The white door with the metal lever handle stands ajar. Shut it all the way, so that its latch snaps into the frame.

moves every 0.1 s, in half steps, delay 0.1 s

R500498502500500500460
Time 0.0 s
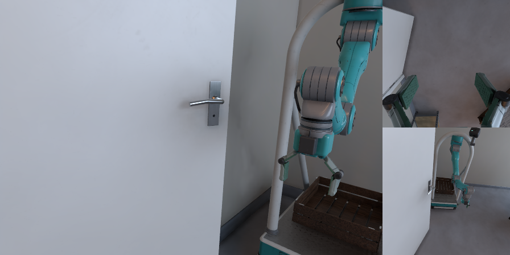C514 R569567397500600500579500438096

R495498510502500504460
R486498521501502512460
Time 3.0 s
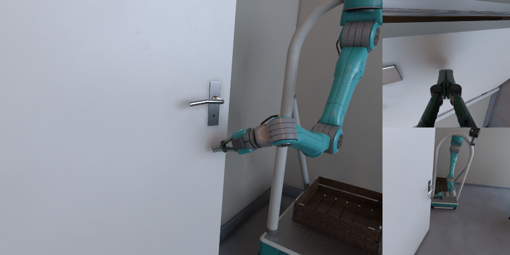C514 R524570470429542556533591474000

hold
R500498504
R495498514
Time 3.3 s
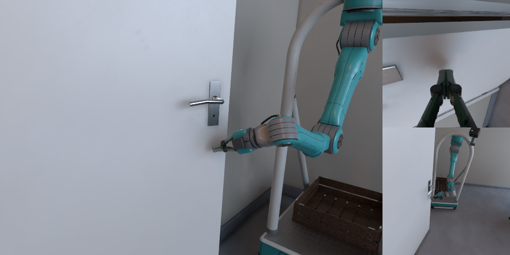C514 R524569470429542556533591474000

R490498523502500500500
R488498527
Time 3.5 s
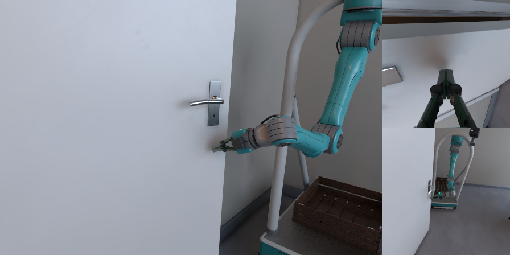C514 R523569471429542556533591474000

R488498527
R485498531
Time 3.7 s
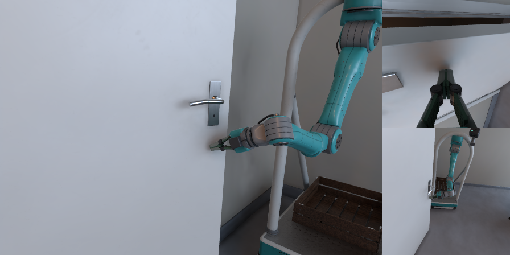C514 R522570474429542556533591475000

R481498537
R476498544
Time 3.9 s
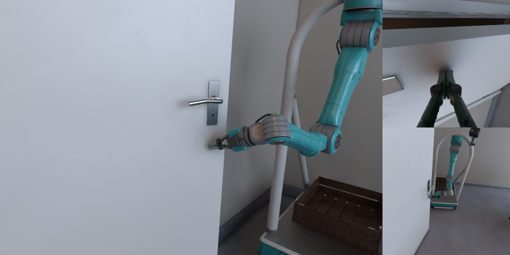C514 R520570477429542556533591474000

R472498552
R465498559
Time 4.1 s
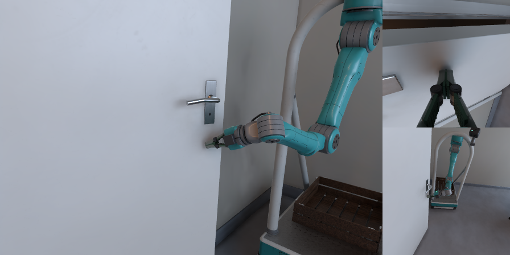C514 R518570481429542556533591474000

R461500561
R459500563
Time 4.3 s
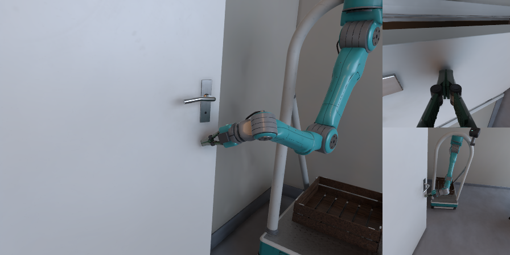C514 R514570488429542556533591474000

R459498563
R459496561
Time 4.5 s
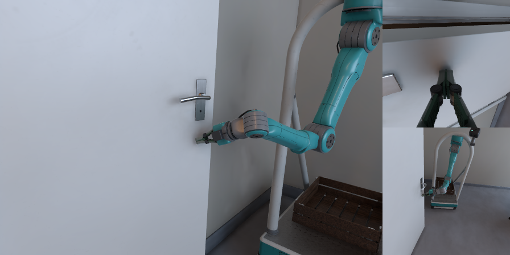C514 R509570494429542556533591474000

R457496559
R455498559500500500500
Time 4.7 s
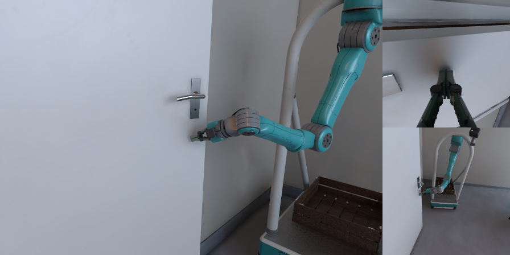C514 R504570501429542556533591474000

R455498559
R455496555
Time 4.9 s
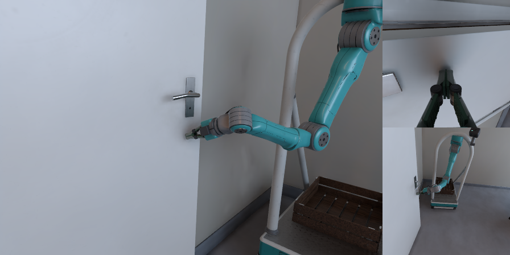C514 R499570508429542556533591474000

R458496551
R458496547
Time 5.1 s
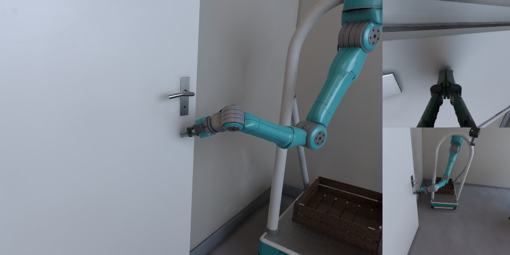C514 R494570514429542556533591474000

R460498545
R463498541
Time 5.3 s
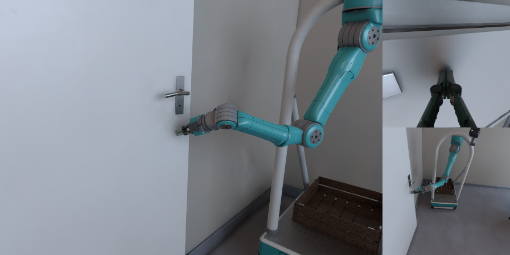C514 R487570520429542556533591474000

R465496535
R469496532
